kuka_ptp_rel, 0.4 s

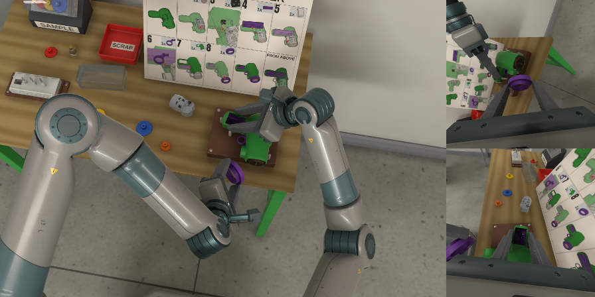R joints 57 23 -31 91 -103 95 -32, 695 -81 79, 12 63 -77, 98 -19 0, 41. L joints 113 -3 -114 124 -124 84 71, 543 -91 80, 72 -5 -69, -63 -46 -63, 63. Torso joints 567. Base. Camera 210 -124 1150, 35 6 -94, 18 -98 1

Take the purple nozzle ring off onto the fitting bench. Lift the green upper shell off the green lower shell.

R: GRIP(31.4)
L: PTP_REL {A1 6.56, A2 1.55, A3 -7.37, A4 4.13, A5 -2.85, A6 -8.99, A7 -27.22}
L: GRIP(53.4)
